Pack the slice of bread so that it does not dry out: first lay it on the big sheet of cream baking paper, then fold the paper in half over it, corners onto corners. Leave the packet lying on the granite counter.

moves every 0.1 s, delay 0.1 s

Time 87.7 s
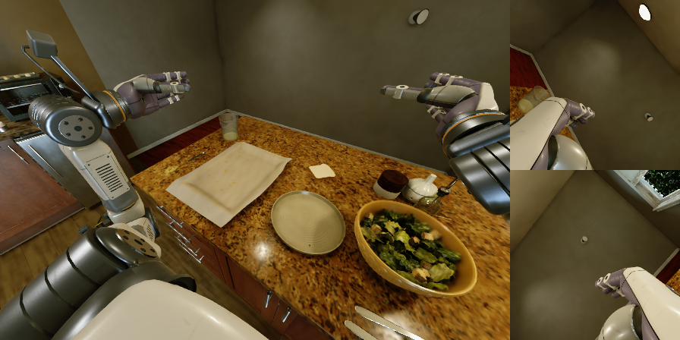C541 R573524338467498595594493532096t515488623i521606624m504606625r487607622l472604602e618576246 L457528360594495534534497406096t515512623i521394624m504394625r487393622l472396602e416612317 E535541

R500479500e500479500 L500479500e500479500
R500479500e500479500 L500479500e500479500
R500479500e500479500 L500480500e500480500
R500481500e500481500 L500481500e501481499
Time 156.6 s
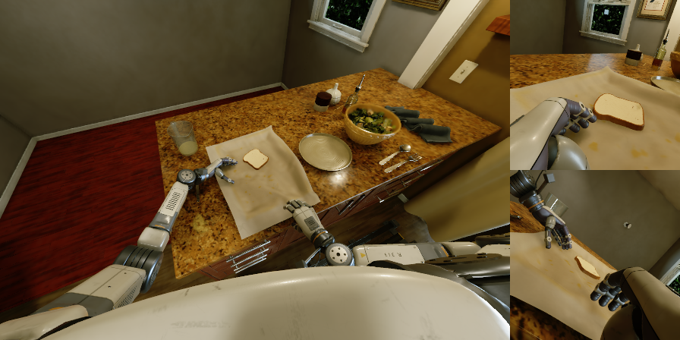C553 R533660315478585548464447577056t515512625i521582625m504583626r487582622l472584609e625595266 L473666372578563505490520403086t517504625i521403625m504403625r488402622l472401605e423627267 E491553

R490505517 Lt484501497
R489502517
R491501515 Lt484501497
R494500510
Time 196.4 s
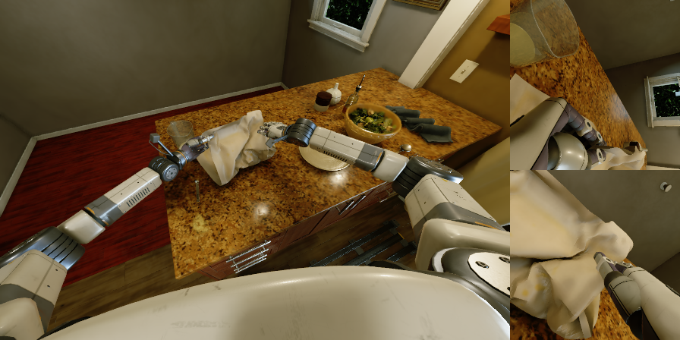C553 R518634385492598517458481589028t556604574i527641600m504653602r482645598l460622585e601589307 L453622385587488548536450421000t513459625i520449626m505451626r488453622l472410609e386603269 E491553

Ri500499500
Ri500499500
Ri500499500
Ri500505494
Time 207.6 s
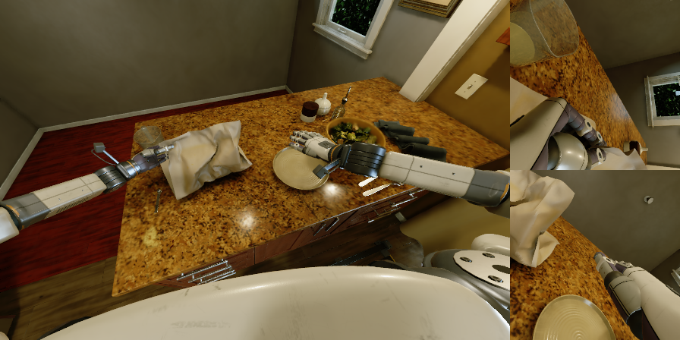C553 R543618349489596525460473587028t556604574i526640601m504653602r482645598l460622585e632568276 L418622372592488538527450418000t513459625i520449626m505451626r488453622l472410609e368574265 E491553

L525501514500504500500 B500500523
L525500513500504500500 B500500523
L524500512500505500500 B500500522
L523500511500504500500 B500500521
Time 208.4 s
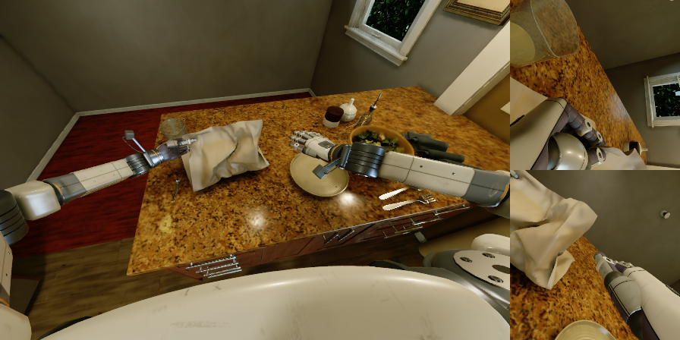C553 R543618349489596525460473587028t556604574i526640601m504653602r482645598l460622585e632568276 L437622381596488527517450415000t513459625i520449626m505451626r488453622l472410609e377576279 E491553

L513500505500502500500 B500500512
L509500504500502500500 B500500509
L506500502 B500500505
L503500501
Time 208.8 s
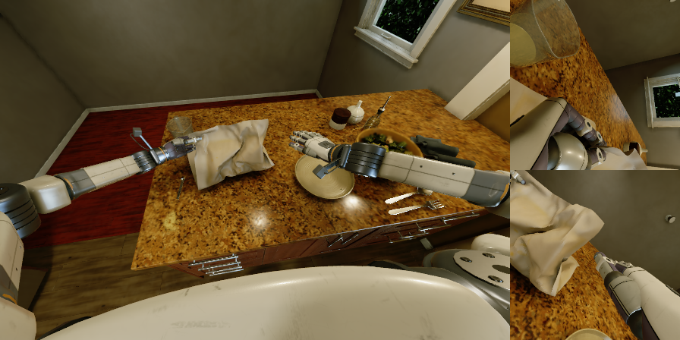C553 R543618349489596525460473587028t556604574i526640601m504653602r482645598l460622585e632568276 L441622383596488524515450415000t513459625i520449626m505451626r488453622l472410609e380576282 E491553

hold
hold
L500500500
hold
hold
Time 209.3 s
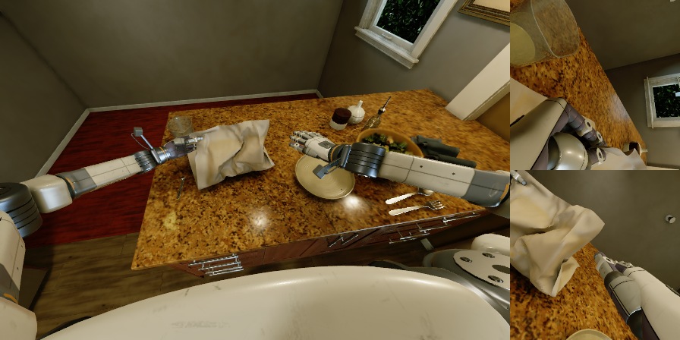C553 R543618349489596525460473587028t556604574i526640601m504653602r482645598l460622585e632568276 L442622383596488524515450415000t513459625i520449626m505451626r488453622l472410609e380576282 E491553

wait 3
Rt501499500i500502497
Rt516486508i499496504m500495504r500499501
Rt523459526i497483514m500484513r502492508l502498503
Rt506429542i496474518m499469519r503482515l504494507
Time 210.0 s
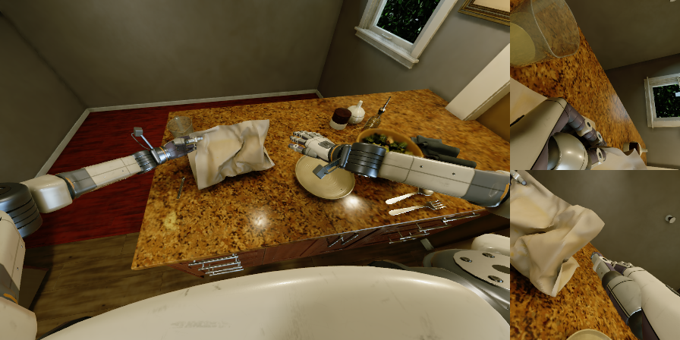C553 R543618349489596525460473587035t571590583i525633608m504647608r483642600l460622586e632568276 L442622383596488524515450415000t513459625i520449626m505451626r488453622l472410609e380576282 E491553

Rt466411543i496475515m499468516r505469520l508488513
Rt444423525i498484508m500474511r503477514l509487512
Rt454452507m500482505r502483508l507490508
Rt477477498m500490502r501491503l503496503
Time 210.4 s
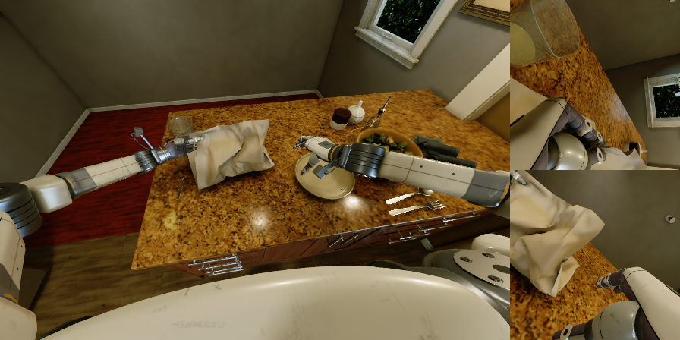C553 R543618349489596525460473587096t527496625i521606624m504611625r487613620l470608599e632568276 L442622383596488524515450415000t513459625i520449626m505451626r488453622l472410609e380576282 E491553

Rt488492497l502496503
Rt493497499r500497501
R499500502499500502500t495511501i500491501m500490500r500490501l502491505
R498499508495499507500t498515501i500489501m500488499r500487500l501490505
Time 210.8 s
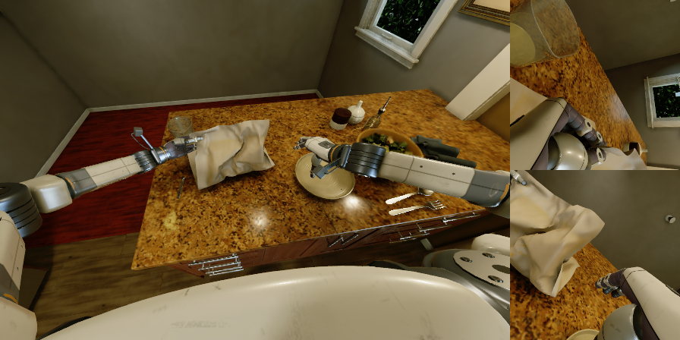C553 R543618349488596524460473587096t516490623i521603625m504604626r487605622l472603603e632568276 L442622383596488524515450415000t513459625i520449626m505451626r488453622l472410609e380576282 E491553

R497498513492499512500i500487501m500489500r500488500
R497498516490498515500i500488500m500488500r500489500l500495503
R496498517489498516500i500488500m500488500r500488500l500488503
R496498517489499516500t500503498i500491500m500489500r500490500l500488503
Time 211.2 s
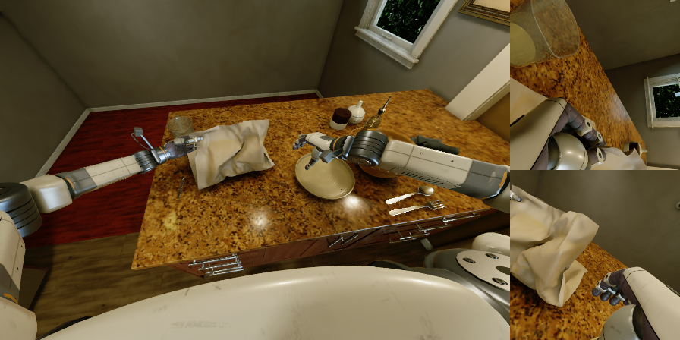C553 R541617355468594510462477590068t515504625i521586626m504587625r488588622l472592608e631568278 L442622383596488524515450415000t513459625i520449626m505451626r488453622l472410609e380576282 E491553

R496498517490499516500t500508500i500496500m500495500r500495500l500494501
R496498516490499517500t500505500i500498500m500497500r500498500l500502499
R496498517490498517500t500505500m500499500r500499500l499504498
R496499517489498516500t500501500i500498500m500499500l499502498
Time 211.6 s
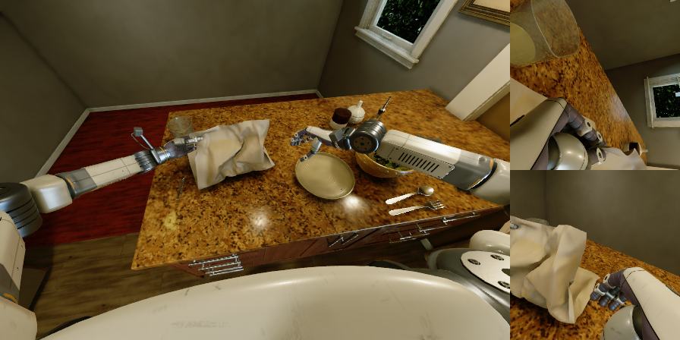C553 R539616361447584496465483592056t515510624i521581626m504582625r488583622l473582611e629570282 L442622383596488524515450415000t513459625i520449626m505451626r488453622l472410609e380576282 E491553

R495499517489499516500t500507500i500496500m500498500
R495499516489499517500t500502500i500501500m501500500l500501499
R495499515490498517500i500502500m500501500l500501499
R495499516490498516500i500502500m500501500
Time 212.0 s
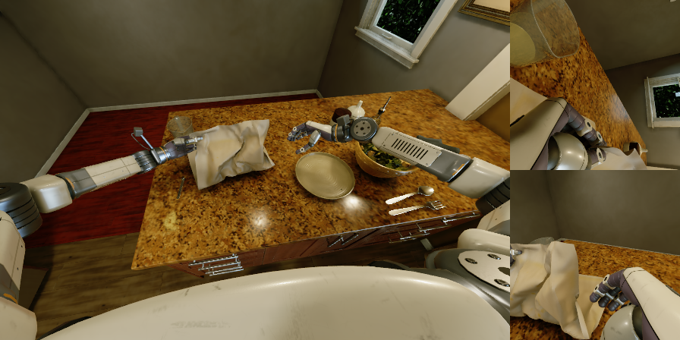C553 R536615368428568482467489594052t515513624i521581626m504581625r488582622l473584610e625577286 L442622383596488524515450415000t513459625i520449626m505451626r488453622l472410609e380576282 E491553

R495500516489498516500t500499500
R494500516489499516500
R494500516489499516500
R494499516490499516500
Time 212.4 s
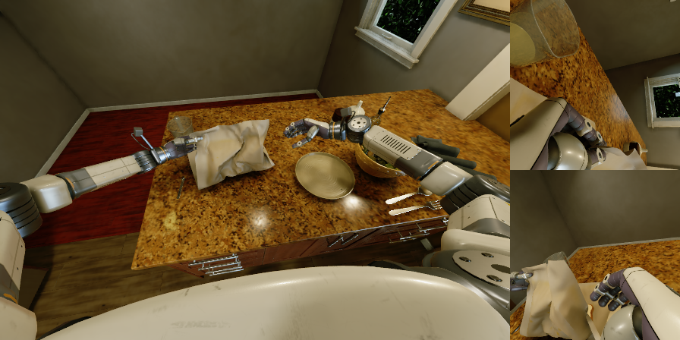C553 R533614374416545472466496594053t515513624i521581626m504581625r488582622l473584609e617587292 L442622383596488525515450415000t513459625i520449626m505451626r488453622l472410609e380576282 E491553

R494500516490498516500
R494501515490498516500
R494500516489498516500
R494501516489499516500e469522513
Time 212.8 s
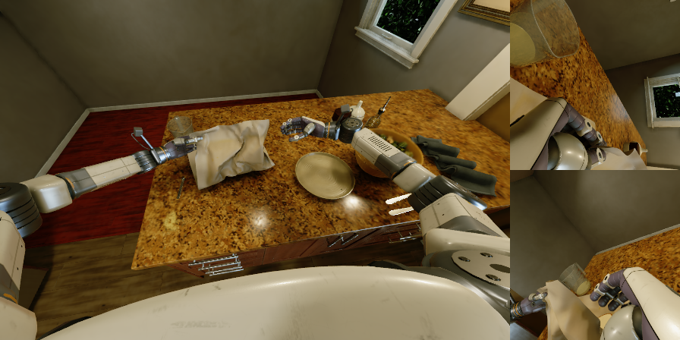C553 R530613381409519464464502593053t515513624i521581626m504581625r488582622l473584609e606595298 L442622383596488525515450415000t513459625i520449626m505451626r488453622l472410609e380576282 E491553

R493500515490499516500e465524511
R491501513490498516500e463522511
R487499511490498515500e466516511
R481498506491499512500e473513506
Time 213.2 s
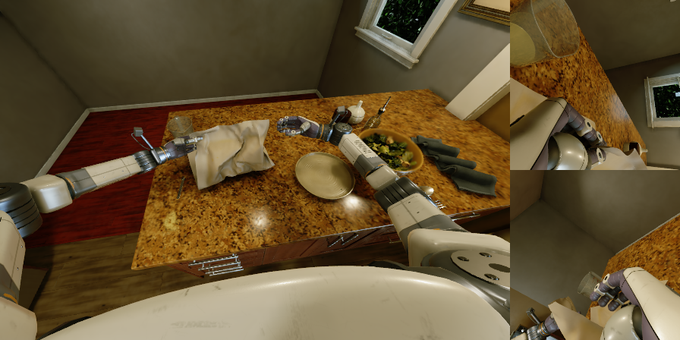C553 R526612386408492461460507592053t515513624i521581626m504581625r488582622l473584609e591604303 L442622383596488524515450415000t513459625i520449626m505451626r488453622l472410609e380576282 E491553

R478496500494499508500e481512500
R477496494
R477496491
R477496490
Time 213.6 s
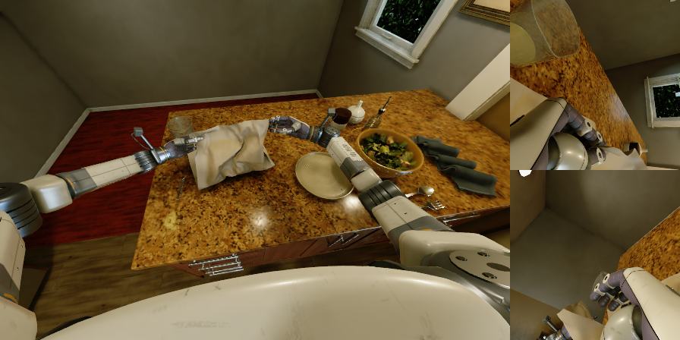C553 R517610385410483461459509591053t515513624i521581626m504581625r488582622l473584609e586608302 L442622383596488524515450415000t513459625i520449626m505451626r488453622l472410609e380576282 E491553

R477495490
R478496490
R482497492
R490499496
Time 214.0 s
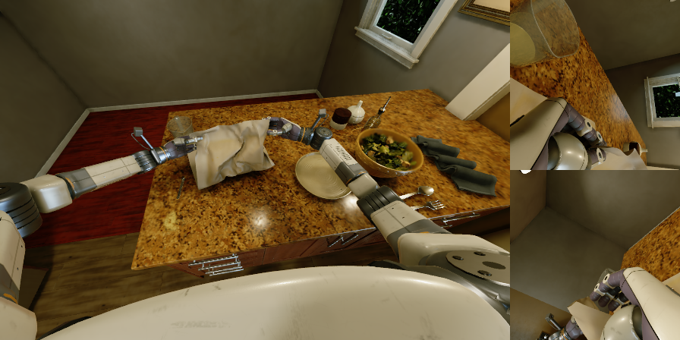C553 R508608381410483461459509591053t515513624i521581626m504581625r488582622l473584609e586611300 L442622383596488524515450415000t513459625i520449626m505451626r488453622l472410609e380576282 E491553

hold
R501500500
hold
Rt500505500i500495500m500495500r500495500l500494500
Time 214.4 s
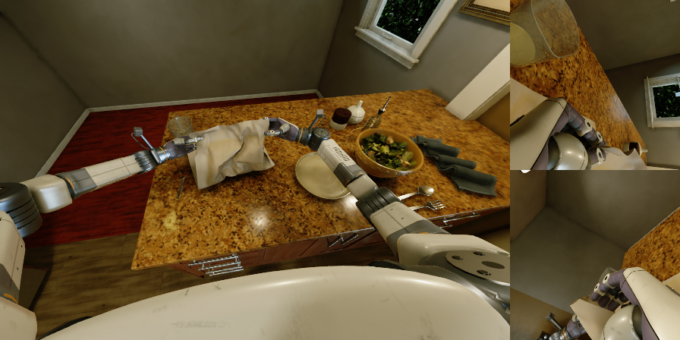C553 R507608381410483461459509591053t515513624i521581626m504581625r488582622l473584609e585611299 L442622383596488524515450415000t513459625i520449626m505451626r488453622l472410609e380576282 E491553

hold
Ri500495500m500495500r500495500l500495500
Rt500504500i500494500m500495500r500495500l500495500
Rt500504500i500494500m500495500r500495500l500495500
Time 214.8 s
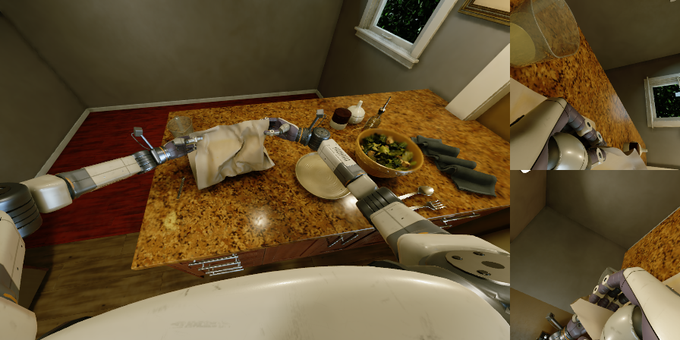C553 R507608381410483461459509591042t515518624i521575626m504575625r488576622l473577609e586611299 L442622383596488524515450415000t513459625i520449626m505451626r488453622l472410609e380576282 E491553

Rt500504500i500494500m500495500r500495500l500495500
Rt500504500i500494500m500495500r500495500l500495500
Rt500504500i500494500m500495500r500495500l500495500
Rt500504500i500494500m500495500r500495500l500495500
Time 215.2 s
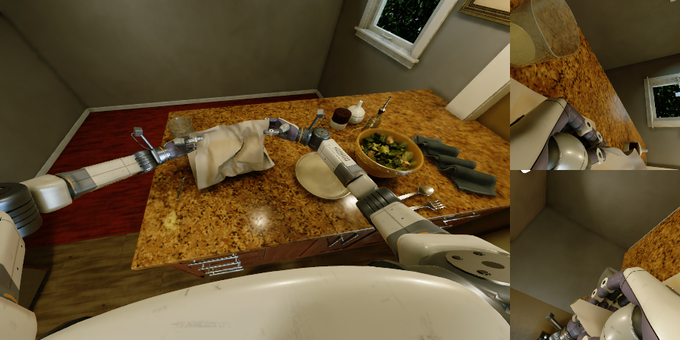C553 R507608381410483461459509591030t515523624i521567626m504569625r488570622l472570609e586611299 L442622383596488524515450415000t513459625i520449626m505451626r488453622l472410609e380576282 E491553

Rt500505500i500494500m500495500r500495500l500495500
Rt500505500i500494500m500495500r500495500l500495500
Rt500505500i500494500m500495500r500495500l500495500
Rt500505500i500493500m500495500r500495500l500495500
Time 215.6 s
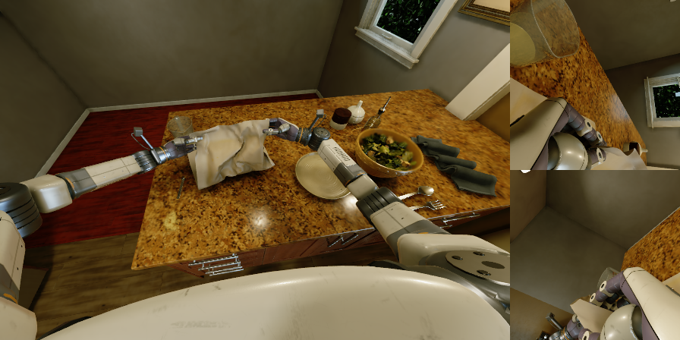C553 R507608381410483461459509591018t515528625i521560626m504563625r488563622l472564609e586611299 L442622383596488524515450415000t513459625i520449626m505451626r488453622l472410609e380576282 E491553

Rt500505500i500493500m500495500r500495500l500495500
Rt500505500i500493500m500495500r500495500l500495500
Rt500505500i500495499m500495500r500495500l500495500
Rt500505500m500495500r500495500l500495500
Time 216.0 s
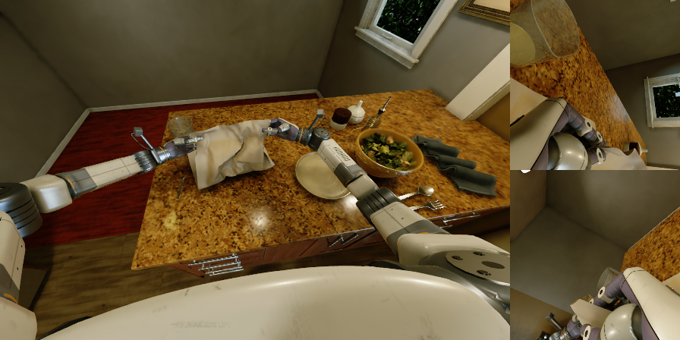C553 R507608381410483461459509591005t515534625i521552626m504556626r488557622l472558609e586611299 L442622383596488524515450415000t513459625i520449626m505451626r488453622l472410609e380576282 E491553

Rt500505500i500497499m500495500r500495500l500495500
Rt500505500i500496499m500495500r500494500l501495500
Rt500506500m500495500r500494500l501495500
Rt500507500m500495500r500495500
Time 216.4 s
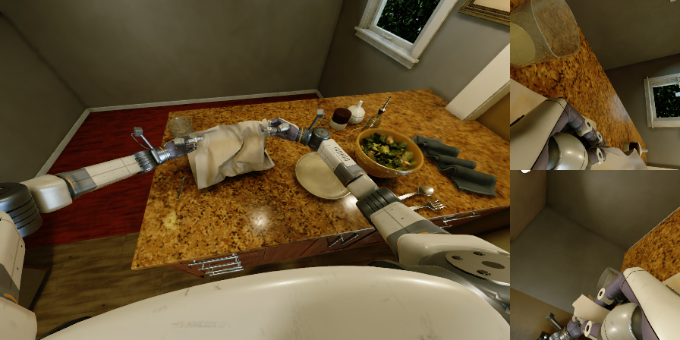C553 R507608381410483461459509591000t515537625i521550626m504550626r488550622l472551609e586611299 L442622383596488524515450415000t513459625i520449626m505451626r488453622l472410609e380576282 E491553

Rt500509499
Rt500507498i499497499m500498499l500499500
Rt501514495i499493497m500496498
Rt502520492i499489496m500495497
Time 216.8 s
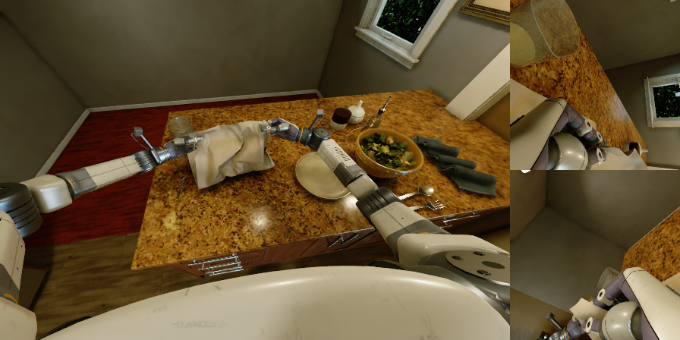C553 R507608381410483461459509591000t515539626i521550626m504548626r488547622l472549609e586611299 L442622383596488524515450415000t513459625i520449626m505451626r488453622l472410609e380576282 E491553

Rt502522491i499488495m500494497
hold
hold
hold
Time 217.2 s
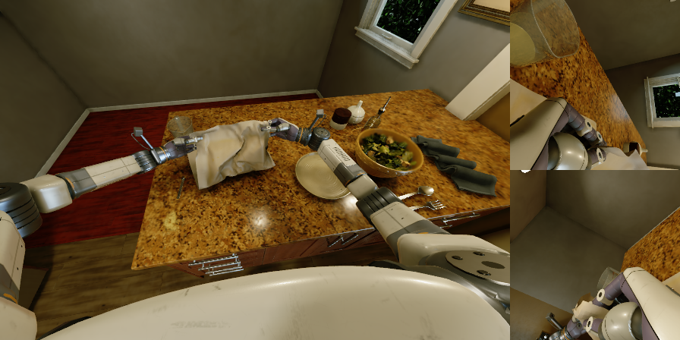C553 R507608381410483461459509591000t515541625i523550626m503548626r488547622l472549609e586611299 L442622383596488524515450415000t513459625i520449626m505451626r488453622l472410609e380576282 E491553

hold
hold
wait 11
R500501503499501500500 L499500500500499500500
R500503509496502499500 L498500499500498500500
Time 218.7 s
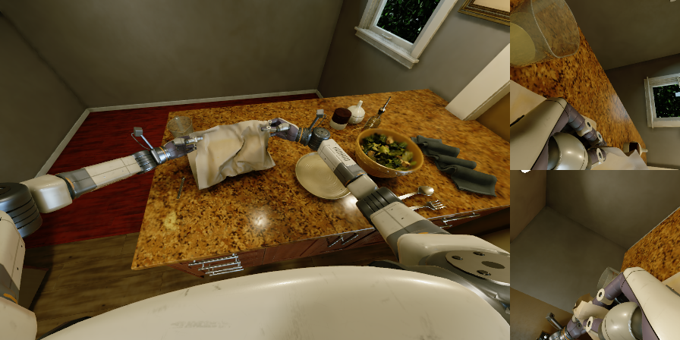C553 R507608381409483461459509591000t515541625i523550626m503547626r488547622l472549609e585611300 L442622383596488525515450415000t513459625i520449626m505451626r488453622l472410609e380576282 E491553

R501504514493503498500 L497500498500497501500
R501505517492504497500 L496499498500495501500
R501506517492504496500 L496499497500495501500
R500507516492503496500 L495500497499495501500
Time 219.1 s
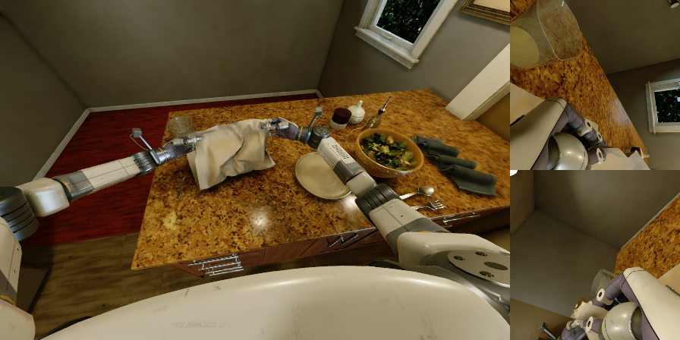C553 R508610387407482467464519591000t515541625i523550626m503547626r488547622l472549609e585609303 L440622383595489530521450416000t513459625i520449626m505451626r488453622l472410609e377578278 E491553

R500507517492503496500e498490511 L495500498499495501500
R499508516493503496500e497490511 L496500498500495501500
R499508516493502496500 L496500497500495501500
R498509515492502497500 L496499497500495500500
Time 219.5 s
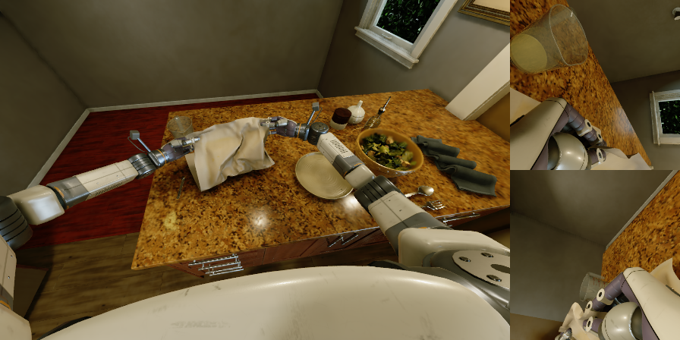C553 R507613394405484473469531590000t515542625i523550626m503547625r488547622l472549609e583605307 L438622382592491537528450418000t513459625i520449626m505451626r488453622l472410609e375580274 E491553

R497510515492502497500 L496500498500495500500
R497510514492502496500 L495500498500495501500
R498510514492502496500 L496500497500496501500
R498510514493502496500 L496500498500496501500
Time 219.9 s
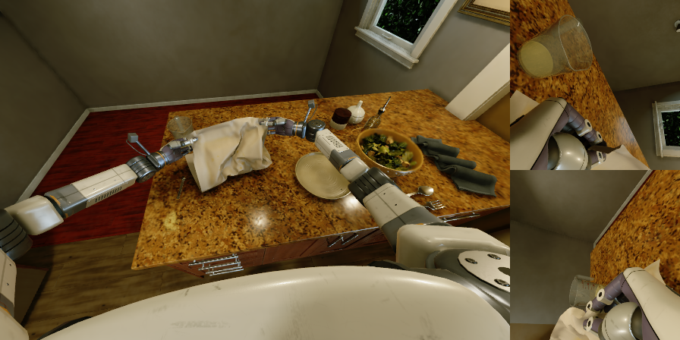C553 R506617401404486477473543586000t515542625i523550626m503547626r488547622l472549609e578602312 L436622381590491543534450420000t513459625i520449626m505451626r488453622l472410609e374585269 E491553

R498507512494501497500 L497500498499497500500
R499504506 L498500499500498500500
hold
L500500500500500500500
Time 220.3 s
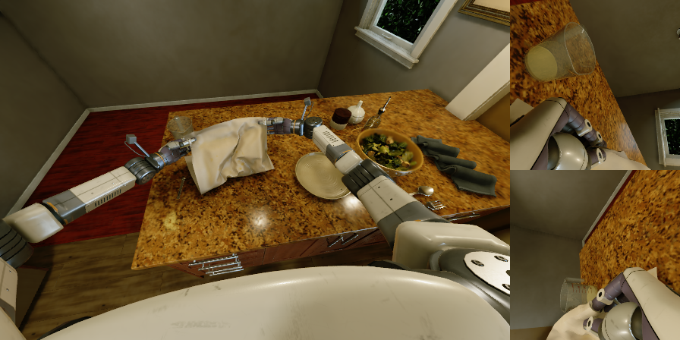C553 R505620404403487479475550583000t515542625i523550626m503547625r488547622l472549609e575599314 L436622380588492547537450422000t513459625i520449626m505451626r488453622l472410609e374587267 E491553

hold
hold
hold
hold
hold
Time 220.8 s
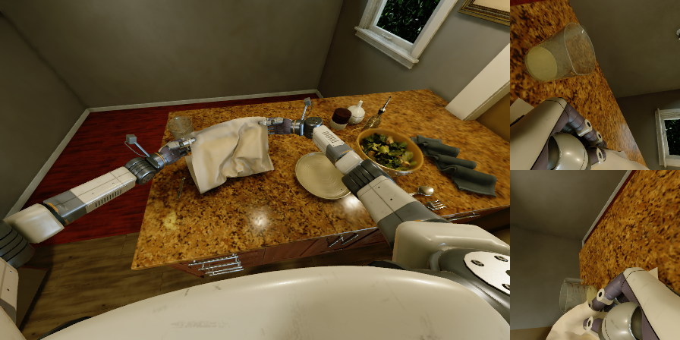C553 R505620404403487479475550583000t515542625i523550626m503547625r488547622l472549609e575599314 L435622381588492547537450422000t513459625i520449626m505451626r488453622l472410609e374587267 E491553

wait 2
R500507503495502497500 L499506501496498500500
R500513505491503494500 L498512504493495500500
R500516505489503493500 L497516505491494499500
R500518505489503493500 L497516505491495499500
